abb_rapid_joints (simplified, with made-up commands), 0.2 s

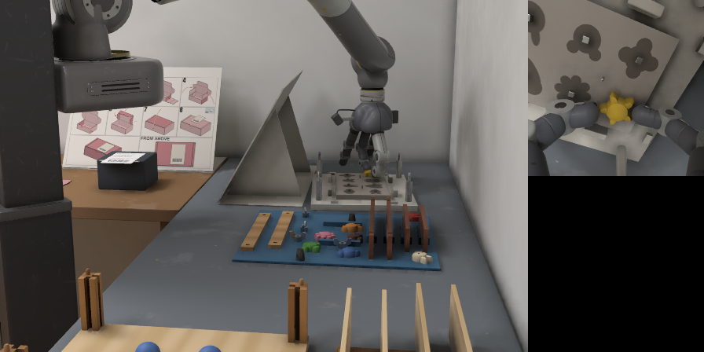R joints 5 72 15 60 -37 60 -72, 759 31 35, -1 -3 -100, 35 94 -3, 34, tips 0 -30 158, 30 122 159, 0 27 160, -30 123 159. Torso joints 866. Base. Camera -451 -1319 453, 54 81 -23, 83 -55 -1
MoveAbsJ [4.6,72.2,15.1,59.7,-36.8,59.8,-71.9], v10, fine, tool0;
g_MoveTo 33.5;
Set_thumb [0.0,-29.8,157.7];
Set_index [30.3,122.3,159.0];
Set_middle [0.0,27.1,160.4];
Set_ring [-30.3,123.0,158.6];
Set_torso [865.7];
Set_base [0.0,0.0,0.0];

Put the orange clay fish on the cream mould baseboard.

g_MoveTo 33.9;
Set_thumb [0.0,-29.6,157.8];
Set_index [30.3,124.1,157.6];
Set_middle [0.0,26.7,160.4];
Set_ring [-30.3,124.5,157.0];
Set_base [-0.1,0.0,0.0];
